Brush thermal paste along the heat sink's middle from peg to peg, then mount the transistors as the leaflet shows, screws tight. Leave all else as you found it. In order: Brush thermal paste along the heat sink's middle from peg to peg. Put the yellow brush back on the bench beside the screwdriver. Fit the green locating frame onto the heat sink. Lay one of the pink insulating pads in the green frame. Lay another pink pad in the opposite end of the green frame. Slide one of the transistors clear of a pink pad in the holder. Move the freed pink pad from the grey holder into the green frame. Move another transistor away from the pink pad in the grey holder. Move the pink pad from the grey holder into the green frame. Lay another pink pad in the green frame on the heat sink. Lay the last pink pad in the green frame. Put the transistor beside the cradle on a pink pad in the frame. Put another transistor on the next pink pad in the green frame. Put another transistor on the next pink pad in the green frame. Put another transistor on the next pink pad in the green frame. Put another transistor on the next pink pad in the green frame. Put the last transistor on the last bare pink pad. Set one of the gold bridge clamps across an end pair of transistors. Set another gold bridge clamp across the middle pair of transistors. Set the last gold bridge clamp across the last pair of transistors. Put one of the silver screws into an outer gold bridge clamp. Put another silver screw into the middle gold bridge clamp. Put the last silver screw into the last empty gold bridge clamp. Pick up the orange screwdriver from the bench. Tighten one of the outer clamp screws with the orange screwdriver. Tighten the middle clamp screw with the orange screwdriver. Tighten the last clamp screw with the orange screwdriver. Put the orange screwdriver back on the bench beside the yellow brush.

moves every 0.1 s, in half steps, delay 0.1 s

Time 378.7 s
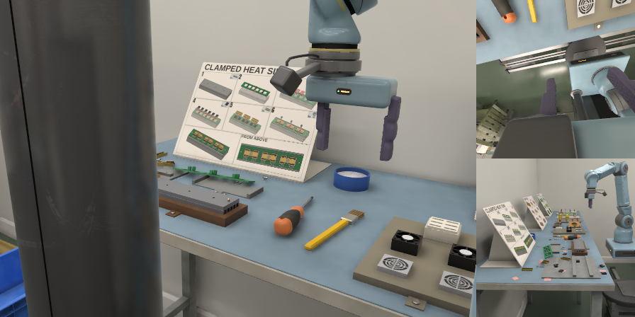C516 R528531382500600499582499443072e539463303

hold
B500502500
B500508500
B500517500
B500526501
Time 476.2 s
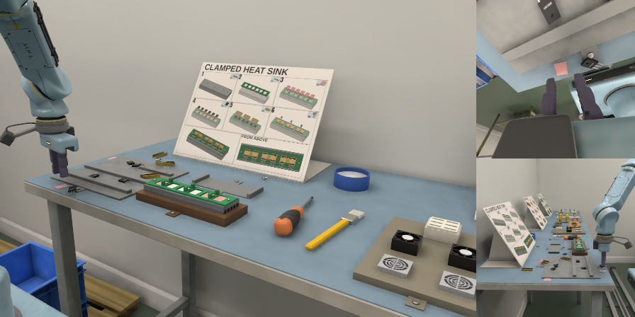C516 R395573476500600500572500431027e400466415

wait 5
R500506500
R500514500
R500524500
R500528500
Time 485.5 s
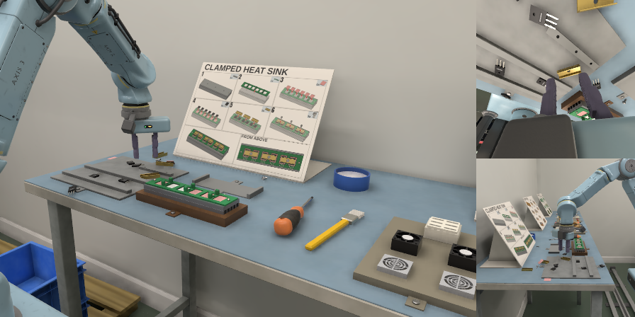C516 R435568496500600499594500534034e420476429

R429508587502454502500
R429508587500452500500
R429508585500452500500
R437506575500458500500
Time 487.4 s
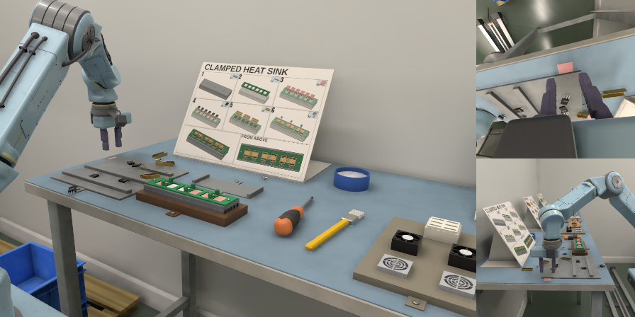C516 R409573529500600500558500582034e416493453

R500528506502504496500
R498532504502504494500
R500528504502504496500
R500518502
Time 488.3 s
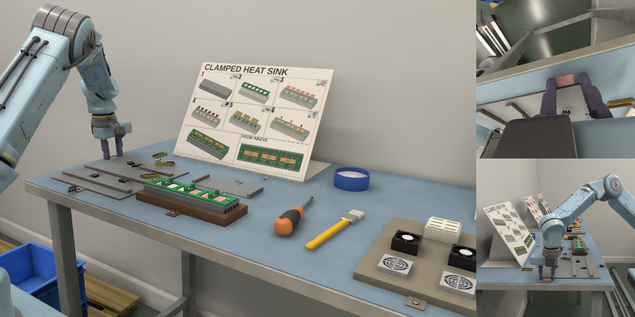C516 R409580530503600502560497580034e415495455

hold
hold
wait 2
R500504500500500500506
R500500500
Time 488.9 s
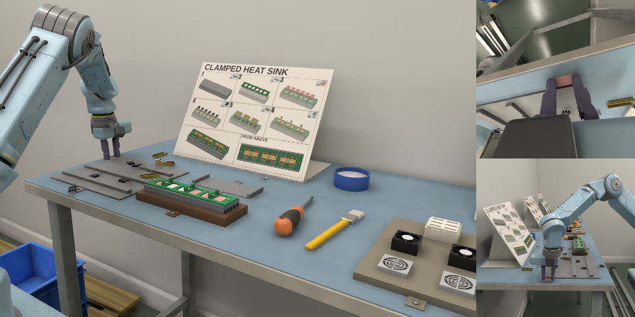C516 R409580530503600502560496580024e415495455

R500490500
R498480500
R498472500
R498474500
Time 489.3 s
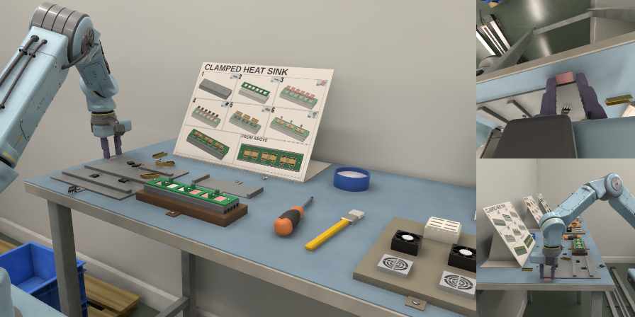C516 R409578530504600502560496580030e414494454

R500482500
R500490500
hold
R500498500
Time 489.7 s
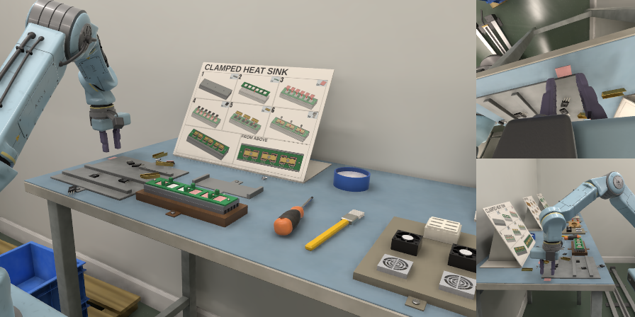C516 R409574530504600502560496580030e414493453

hold
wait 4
R500506500498500498504
R500514500496500496500
R500522500494498494500
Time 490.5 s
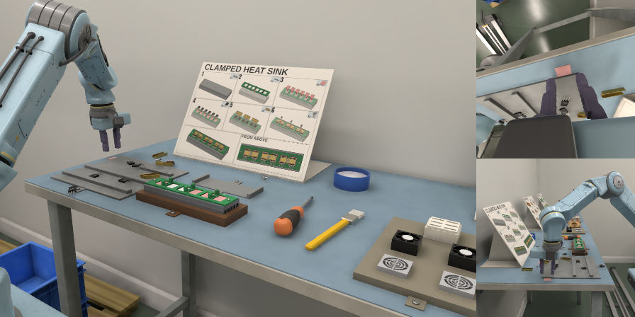C516 R409575530505600501560496580032e413493454

R502526500492498492500
R502524500
R502518500498500498500
R502512498
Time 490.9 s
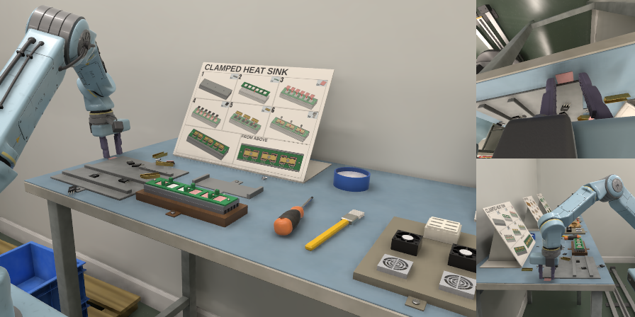C516 R409580530509600497559497581034e412496457

R500508500
R500508500
R500508500500500500490
hold
hold
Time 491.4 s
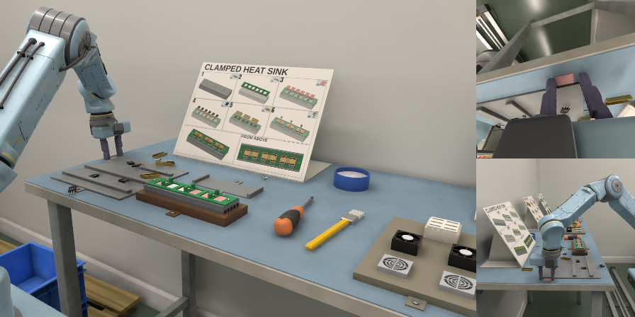C516 R409580530509600497559497581031e412496457

hold
R500508500498500500497
hold
hold
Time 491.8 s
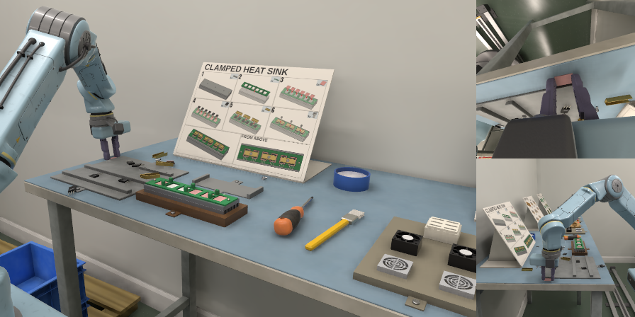C516 R409580530509600497559497580022e412496457

hold
R500502500
R500496500500500500511
R500492500
R500492500500500502500
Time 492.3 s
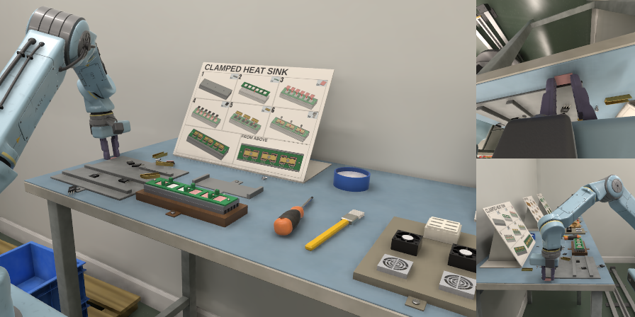C516 R409579530509600497559497580031e412496457

R498494500502500508500
R498498498504500512500
R498500498504500510500
R498504500504500508500
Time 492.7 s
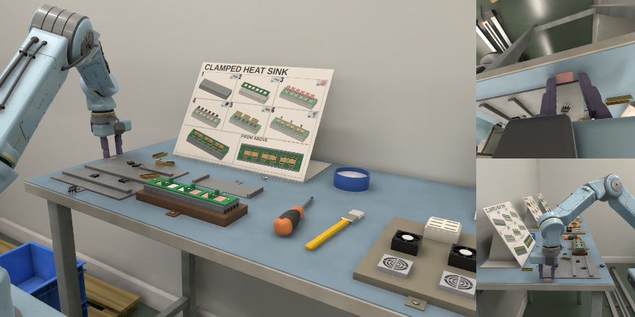C516 R409579530502600499559499580033e415495455

R498506500
R502510500
R500510500
hold
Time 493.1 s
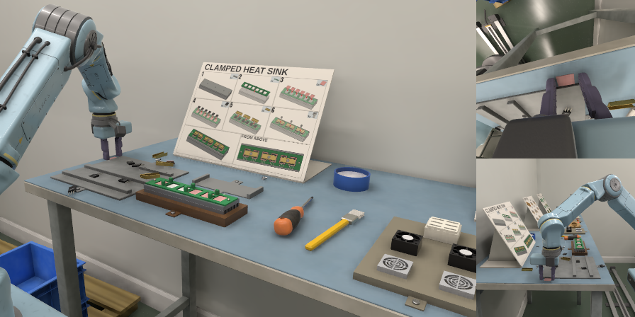C516 R409580530500600500559499580033e416496456

R500504500
R500504500500500500490
hold
hold
hold
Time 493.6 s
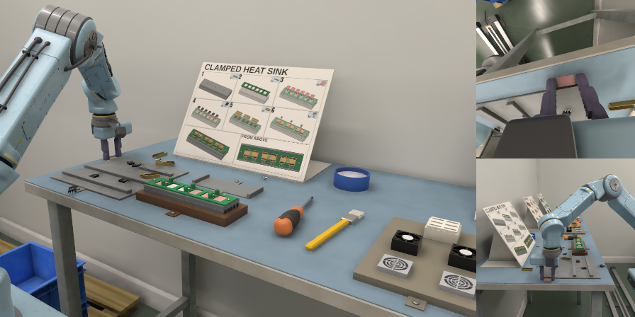C516 R409580530500600501559499580026e416495455

hold
R500504500498500500496
hold
hold
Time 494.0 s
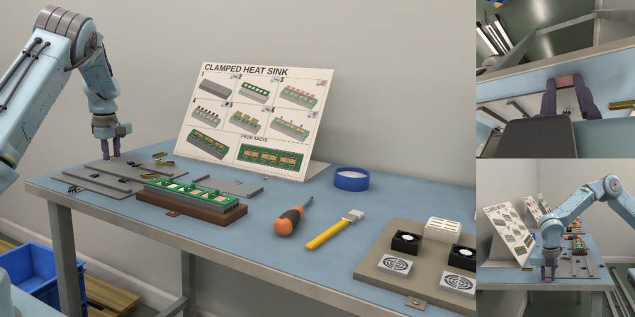C516 R409580530500600500559500580026e416496456

R500492500
R500476498
R502458496
R508450488
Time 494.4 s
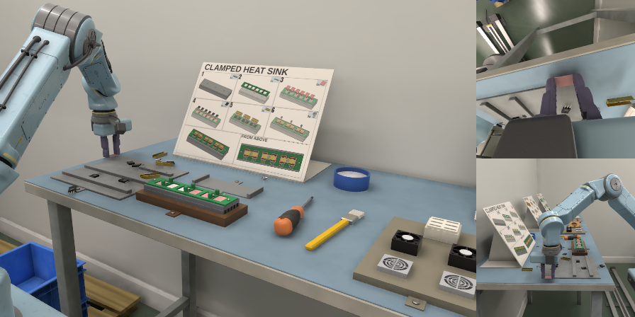C516 R409576529500600500559500580025e415494454

R520462472
R535478455
R551488433500498502500
R563490417
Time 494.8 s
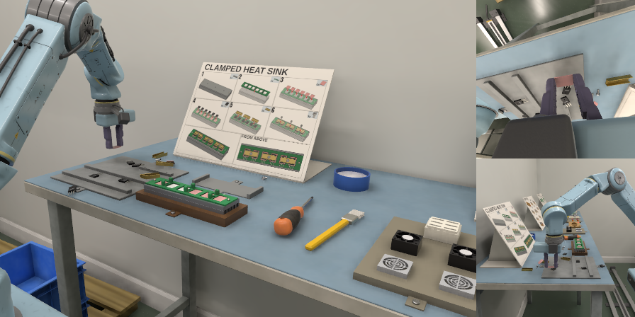C516 R416570520500600500559500581025e418486444

R568492409
R570492407
R570492407
R570492407500498500500
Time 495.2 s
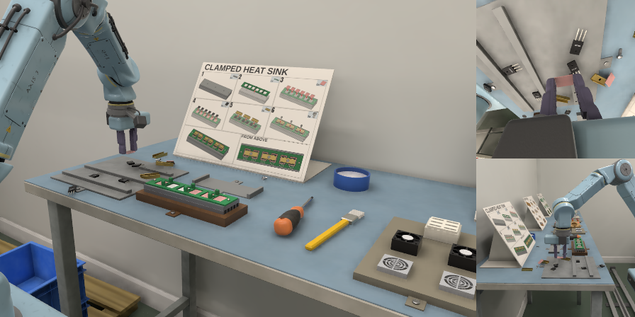C516 R431568499500600500559500581025e423477428

R570492405
R572490403
R572490405498498500500
R570492409
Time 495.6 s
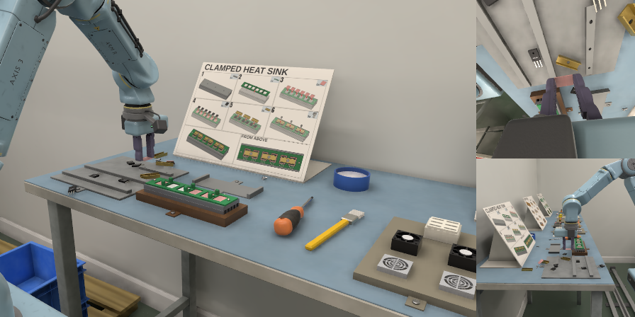C516 R446566478500600500557500582025e423470413

R570492407
R568492407
R566492411
R563494415500498500500
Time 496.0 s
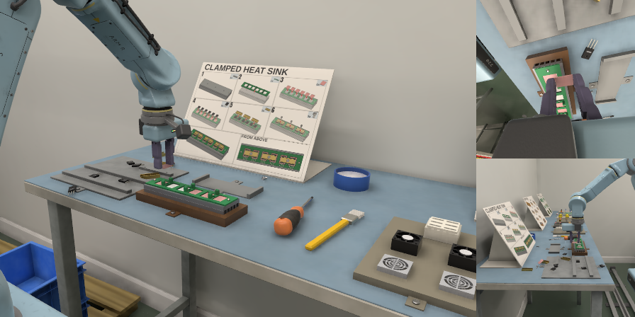C516 R460564458500600500557500582025e422467402

R551498435
R535506455
R518514474
R508520490
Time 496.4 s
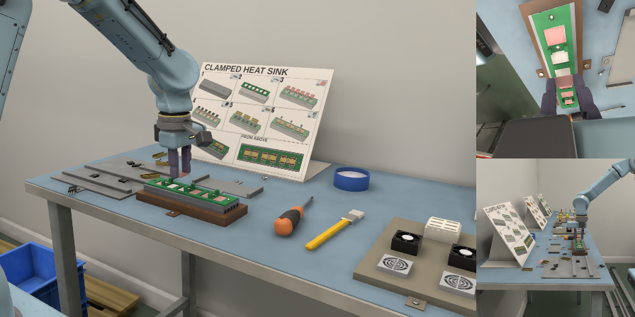C516 R468565447499600500556500583025e423467398

R502518500
R500512500
R500506500
hold
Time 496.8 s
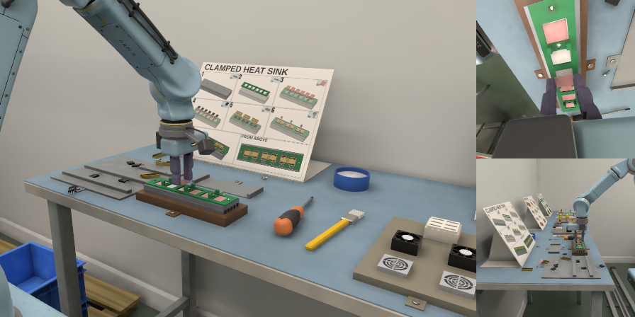C516 R468568447500600500556500583025e425467398

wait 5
R500502500
R500504500
R500506502
R500506502498500498500
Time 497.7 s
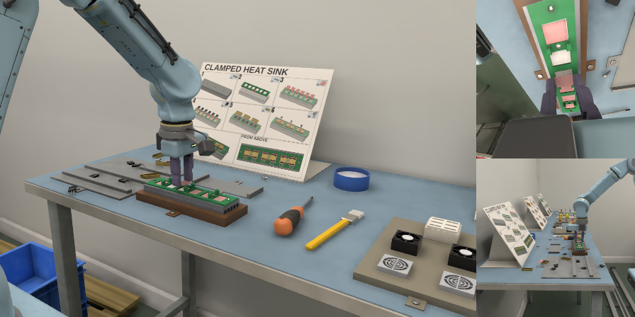C516 R468569447500600500556500583025e425467399

R500506500
R500506500500500500500
R500506500
R500508500
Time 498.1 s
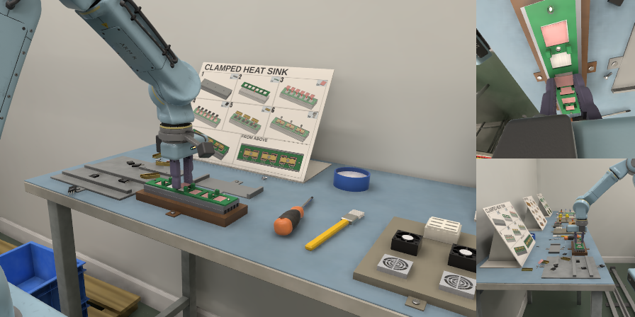C516 R468570447500600500556500583025e426468399

R500506500
R500504500
hold
hold
